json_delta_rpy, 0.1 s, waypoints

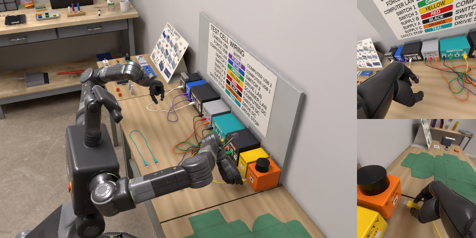R 633 -162 56, 46 -3 -89, -7 -100 0, 3, tips 15 34 124, 16 60 125, 7 45 62, -10 43 56, -22 42 50. L 420 316 241, 13 -22 -97, -87 -50 0, 12, tips 14 -28 124, 15 -66 126, 7 -43 74, -10 -40 66, -21 -39 59. Base. Camera 5 -1066 1183, 28 75 -59, 94 -35 0

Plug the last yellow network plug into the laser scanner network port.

{"right": {"position": {"x": 1.4, "y": -2.6, "z": -1.5}, "rotation": {"roll": 0.1, "pitch": -0.2, "yaw": 3.3}, "grip": 0.00, "thumb": {"thumb_x": 2.0, "thumb_y": 17.7, "thumb_z": -6.2}, "index": {"index_x": 3.3, "index_y": -18.7, "index_z": -7.1}, "middle": {"middle_x": 0.0, "middle_y": 0.1, "middle_z": 0.1}, "ring": {"ring_x": -0.2, "ring_y": 0.3, "ring_z": -0.1}, "little": {"little_x": 0.5, "little_y": 0.0, "little_z": -0.1}}, "left": {"position": {"x": 0.2, "y": 0.4, "z": -0.3}, "rotation": {"roll": -0.3, "pitch": 0.0, "yaw": 0.2}, "grip": 0.11, "thumb": {"thumb_x": 0.1, "thumb_y": 0.1, "thumb_z": 0.0}, "index": {"index_x": -0.2, "index_y": -0.4, "index_z": -0.6}, "middle": {"middle_x": -0.1, "middle_y": -0.2, "middle_z": 0.1}, "ring": {"ring_x": -0.1, "ring_y": 0.1, "ring_z": 0.0}, "little": {"little_x": -0.2, "little_y": 0.2, "little_z": -0.9}}, "base": {"forward": 0.5, "left": 0.0, "turn_left": 0.0}}
